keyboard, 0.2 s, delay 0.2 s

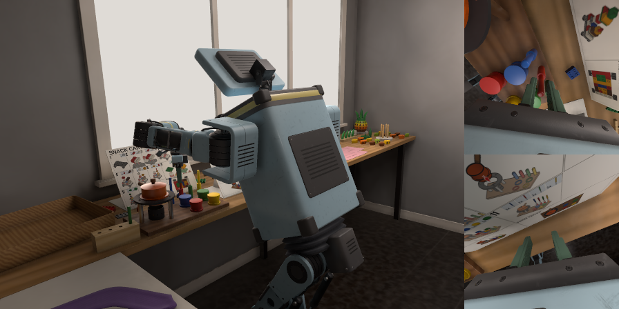R 126 483 1759, 0 100 0, 86 0 50, 40. L -262 459 1542, 1 100 0, -11 0 99, 21. Base. Camera 584, -1 22 97, 100 4 0

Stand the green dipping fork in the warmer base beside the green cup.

L> r10
